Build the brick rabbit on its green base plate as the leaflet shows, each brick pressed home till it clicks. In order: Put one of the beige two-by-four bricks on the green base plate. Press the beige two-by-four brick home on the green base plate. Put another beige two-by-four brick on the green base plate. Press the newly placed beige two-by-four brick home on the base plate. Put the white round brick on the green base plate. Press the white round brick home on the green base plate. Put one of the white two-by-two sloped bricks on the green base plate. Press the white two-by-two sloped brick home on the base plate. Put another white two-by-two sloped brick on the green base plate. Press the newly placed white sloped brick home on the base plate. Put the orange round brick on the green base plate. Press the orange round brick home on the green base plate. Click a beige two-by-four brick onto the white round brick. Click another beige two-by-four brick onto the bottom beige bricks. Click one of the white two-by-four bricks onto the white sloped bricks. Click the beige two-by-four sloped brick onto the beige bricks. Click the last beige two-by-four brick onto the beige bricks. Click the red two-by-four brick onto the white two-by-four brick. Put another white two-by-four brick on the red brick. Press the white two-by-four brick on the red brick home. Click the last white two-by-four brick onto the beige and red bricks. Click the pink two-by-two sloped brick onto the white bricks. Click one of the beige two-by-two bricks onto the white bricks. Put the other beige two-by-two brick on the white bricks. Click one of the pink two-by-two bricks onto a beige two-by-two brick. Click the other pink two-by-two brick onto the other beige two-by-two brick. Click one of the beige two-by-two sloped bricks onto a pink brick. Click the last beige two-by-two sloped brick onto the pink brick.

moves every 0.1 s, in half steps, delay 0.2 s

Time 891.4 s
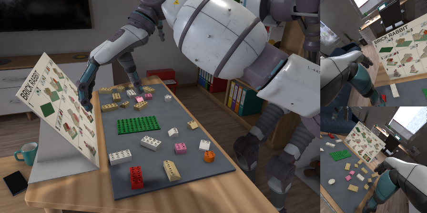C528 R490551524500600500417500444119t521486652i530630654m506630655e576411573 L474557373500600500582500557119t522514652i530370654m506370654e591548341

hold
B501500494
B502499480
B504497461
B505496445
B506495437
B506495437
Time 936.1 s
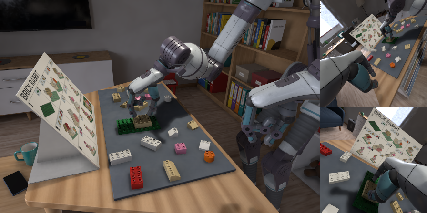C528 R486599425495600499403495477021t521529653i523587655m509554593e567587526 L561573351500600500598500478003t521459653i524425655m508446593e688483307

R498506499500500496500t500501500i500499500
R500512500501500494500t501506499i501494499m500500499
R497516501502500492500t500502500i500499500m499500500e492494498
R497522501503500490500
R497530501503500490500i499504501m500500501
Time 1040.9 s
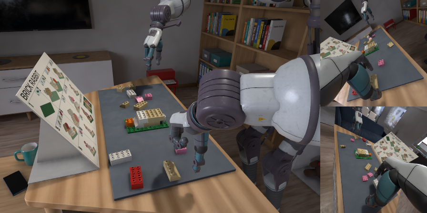C528 R494578513500600499454499411048t521511653i521605654m509554593e561489626 L519596363500600502544502410049t521489654i521394655m509446593e636522312

R507482577500520500500 L473518508499516502500
R505488557500516500500 L481516505500512500500
R504490541501510498500 L485512503500508500500
R502496522501506498500 L492508502500504500500
R500498509
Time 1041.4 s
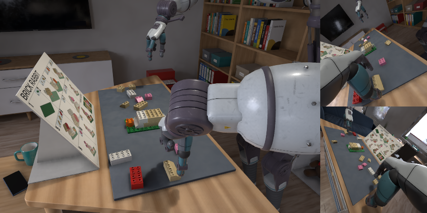C528 R496573533500600499439499421048t521511653i521605654m509554593e580480635 L512601365499600502530502405049t521489654i521394655m509446593e624527317

hold
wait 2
L498512499498502499500
L498526499
L498534499
L500532500
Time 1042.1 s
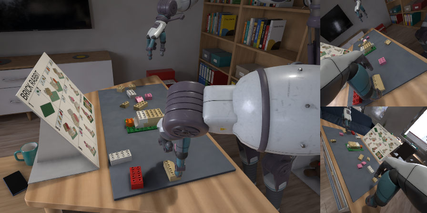C528 R496573535500600500438500422048t521511653i521605654m509554593e582479636 L512602365499600502529502404049t521489654i521394655m509446593e623528318

L500524500
L500518500e497500501
L500508500
hold
hold
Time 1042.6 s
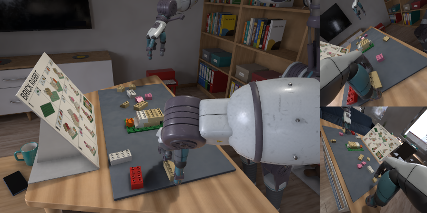C528 R496573535500600500438500422048t521511653i521605654m509554593e582479636 L511610365500600501528501404049t521489654i521394655m509446593e621531319

Lt500496500i500502500
Lt500495500i500503500
Lt500495500i500503500
Lt500496500i500504500
Lt500497500i500504500
Lt500497500i500504500
